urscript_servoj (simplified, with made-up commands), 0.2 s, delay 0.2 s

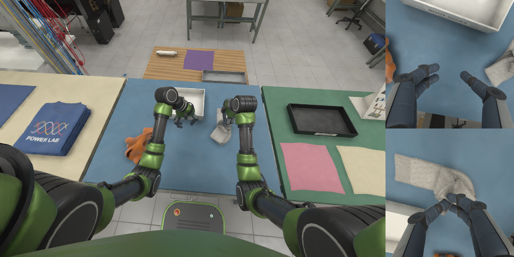R joints -8 13 107 11 -80 168, 584 -129 911, 1 3 -100, -93 -38 -2, 0, tips 0 -8 146, 12 3 147, -12 3 147. L joints -9 15 106 38 -101 125, 543 82 920, 1 -1 -100, 20 -98 1, 40, tips 0 29 145, 12 -28 146, -12 -28 146. Torso joints 610. Base. Camera 102 7 1601, 52 5 -85, 9 -100 0
right: servoj([-0.1351, 0.2314, 1.8643, 0.1844, -1.4012, 2.9309])
right: rq_move(255)
right: set_thumb([0.000, -0.008, 0.146])
right: set_index([0.012, 0.003, 0.147])
right: set_middle([-0.012, 0.003, 0.147])
left: servoj([-0.1517, 0.2665, 1.8428, 0.6680, -1.7590, 2.1736])
left: rq_move(175)
left: set_thumb([0.000, 0.029, 0.145])
left: set_index([0.012, -0.028, 0.146])
left: set_middle([-0.012, -0.028, 0.146])
set_torso([0.610])
set_base([0.000, 0.000, 0.0000])

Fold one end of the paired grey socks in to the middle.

right: servoj([-0.1721, 0.0755, 1.9072, 0.1561, -1.2923, 2.9280])
right: set_thumb([0.000, 0.024, 0.125])
right: set_index([0.012, -0.021, 0.133])
right: set_middle([-0.012, -0.021, 0.133])
left: servoj([-0.1313, 0.2717, 1.8412, 0.6794, -1.7947, 2.1527])
left: rq_move(174)
left: set_thumb([0.000, 0.029, 0.146])
left: set_middle([-0.012, -0.028, 0.147])
set_base([0.000, 0.000, 0.0001])
